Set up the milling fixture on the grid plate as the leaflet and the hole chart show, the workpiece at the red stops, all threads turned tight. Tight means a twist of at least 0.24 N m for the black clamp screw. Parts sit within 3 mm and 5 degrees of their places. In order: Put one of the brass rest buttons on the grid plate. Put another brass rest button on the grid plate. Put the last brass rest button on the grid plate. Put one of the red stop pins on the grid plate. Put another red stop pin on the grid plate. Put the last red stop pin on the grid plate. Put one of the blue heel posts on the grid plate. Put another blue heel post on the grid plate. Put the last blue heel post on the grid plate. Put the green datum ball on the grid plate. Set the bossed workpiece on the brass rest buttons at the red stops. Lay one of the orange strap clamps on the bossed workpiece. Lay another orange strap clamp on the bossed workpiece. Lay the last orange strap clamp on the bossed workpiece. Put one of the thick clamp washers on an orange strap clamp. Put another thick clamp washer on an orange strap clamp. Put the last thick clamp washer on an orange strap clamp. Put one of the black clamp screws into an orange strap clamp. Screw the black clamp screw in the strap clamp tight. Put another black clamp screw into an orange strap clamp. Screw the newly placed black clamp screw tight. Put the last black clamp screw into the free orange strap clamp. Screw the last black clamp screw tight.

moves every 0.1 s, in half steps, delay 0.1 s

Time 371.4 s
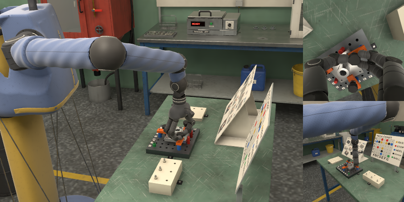C525 R512728621500600500414500448021t500478658i515520659m485521660e448599544

R498496500500596500500
R498498500500596500500e496526490
R498498500500598498500
R498496500500598498500e497524492
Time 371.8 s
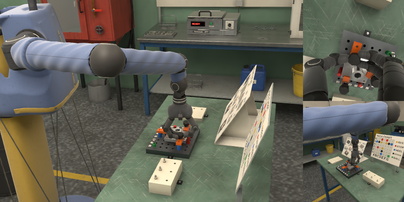C525 R512728621500600500402500519020t500478658i515520659m485521660e447604543

R498498500500596500500
R498498500500596500500e497524492
R496498501502598498500
R496498501500596498500e494522491
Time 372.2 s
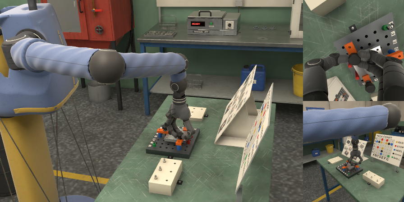C525 R512728621500600500440500580020t500478658i515520659m485521660e447608541

R496498501500596500500
R498498502500586500500e503502504
R498498502500566500500e503468506
R498496502500550500500e506458511
